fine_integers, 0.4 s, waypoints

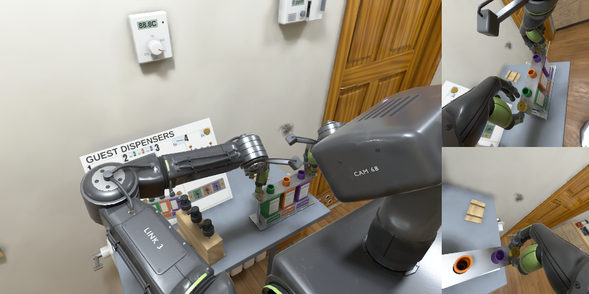R 406 -272 1040, 1 1 -100, 80 -61 0, 13, tips 7 32 123, 25 58 124, 7 63 125, -10 42 56, -22 42 51. L 401 -68 1066, -1 1 -100, -71 70 1, 31, tips 15 -24 124, 24 -70 125, 6 -70 125, -10 -40 66, -21 -39 60. Base. Camera -63 295 1625, 73 -37 -58, -48 -87 -4
40576,-27206,104004,-28131,-13928,-136,1325,683,3228,12264,2534,5763,12410,651,6343,12536,-1022,4183,5631,-2165,4166,5125,40137,-6793,106640,12141,-28955,-144,3101,1542,-2390,12390,2372,-7026,12506,629,-6957,12517,-966,-3981,6639,-2126,-3894,5959,0,0,0

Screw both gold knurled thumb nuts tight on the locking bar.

40491,-27347,103973,-28124,-13919,-130,0,2817,6180,10910,2032,4451,11806,544,4445,11536,-1027,4281,5579,-2096,4082,5191,40070,-6929,106654,12143,-28955,-152,3154,1522,-2372,12391,2305,-7002,12525,625,-6938,12510,-970,-3973,6641,-2125,-3977,5885,-12,-12,-10
